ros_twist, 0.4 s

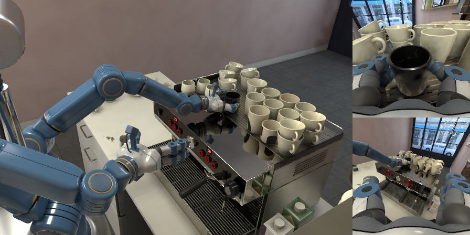R 288 -245 611, 87 48 -8, 49 -87 7, 115, tips 0 -72 116, 15 70 117, -15 70 117. L 788 57 436, 98 -18 -13, -18 -98 0, 58, tips 0 40 115, 15 -40 117, -15 -41 117. Camera 5 -803 1092, 43 72 -54, 86 -51 1

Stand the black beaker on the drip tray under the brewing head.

right_twist: {linear: {x: 0.000, y: 0.000, z: 0.000}, angular: {x: 0.00, y: 0.00, z: 0.00}}
right_gripper: {position: 0.115}
right_thumb: {thumb_x: 0.000, thumb_y: 0.000, thumb_z: 0.000}
right_index: {index_x: 0.000, index_y: 0.000, index_z: 0.000}
right_middle: {middle_x: 0.000, middle_y: 0.000, middle_z: 0.000}
left_twist: {linear: {x: -0.038, y: 0.002, z: 0.041}, angular: {x: -0.01, y: -0.01, z: -0.02}}
left_gripper: {position: 0.042}
left_thumb: {thumb_x: 0.000, thumb_y: -0.017, thumb_z: -0.006}
left_index: {index_x: 0.000, index_y: 0.014, index_z: -0.004}
left_middle: {middle_x: 0.000, middle_y: 0.016, middle_z: -0.004}
